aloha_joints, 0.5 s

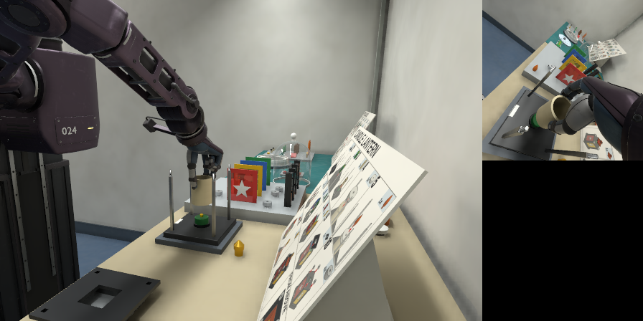R joints 114 24 -127 115 100 -21 1, 412 49 100, 0 0 -100, 16 99 0, 41, tips 13 11 105, 20 65 105, 6 65 105, -8 36 47, -18 35 43. Torso joints 631. Base. Camera 696 -569 287, -29 94 -20, 95 30 2
[1.985, 0.411, -2.213, 2.003, 1.749, -0.361, 0.016, 0.51, 0.013, 0.011, 0.105, 0.020, 0.065, 0.105, 0.006, 0.065, 0.105, -0.008, 0.036, 0.047, -0.018, 0.035, 0.043, 0.631, 0.000, 0.000, 0.000]

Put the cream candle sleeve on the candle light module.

[1.933, 0.416, -2.207, 1.995, 1.662, -0.362, 0.063, 0.33, 0.014, 0.027, 0.103, 0.019, 0.057, 0.104, 0.006, 0.057, 0.103, -0.008, 0.035, 0.048, -0.018, 0.035, 0.042, 0.629, 0.000, 0.000, 0.000]
